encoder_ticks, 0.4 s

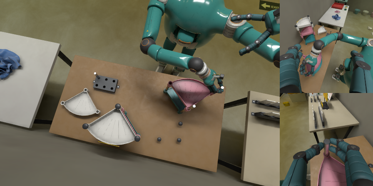R joints 106 15 -50 81 -92 59 -98, 432 290 346, 0 82 -58, 100 3 3, 12, tips 0 -14 145, 12 16 147, -12 13 146. L joints 115 78 -10 100 -57 102 -71, 325 186 638, 41 -70 -58, -86 -51 0, 126, tips 0 75 145, 12 -74 147, -12 -74 147. Torso joints 443. Base. Camera 817 -18 1208, -19 -10 -98, -41 91 -1
3251,2223,1484,2967,996,2717,935,12,0,-14,145,12,16,147,-12,13,146,3358,2938,1939,3181,1397,3206,1245,126,0,75,145,12,-74,147,-12,-74,147,443,0,0,2048

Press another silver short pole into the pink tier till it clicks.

3252,2228,1486,2972,999,2720,937,21,0,-20,146,12,21,147,-12,20,146,3358,2938,1939,3181,1397,3206,1245,126,0,75,145,12,-74,147,-12,-74,147,443,0,0,2048
